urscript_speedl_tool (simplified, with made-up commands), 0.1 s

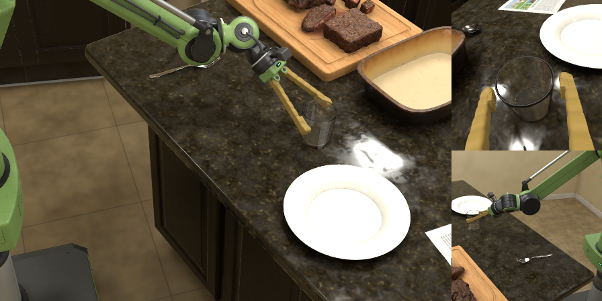R 232 1151 1315, 70 58 -42, -52 0 -85, 96. Camera 1223, 1 69 72, 100 -2 0

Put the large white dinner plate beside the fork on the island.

speedl(in_tool([0.051, 0.026, -0.184, -0.01, 0.05, 0.22]), a=5)
rq_move(1)
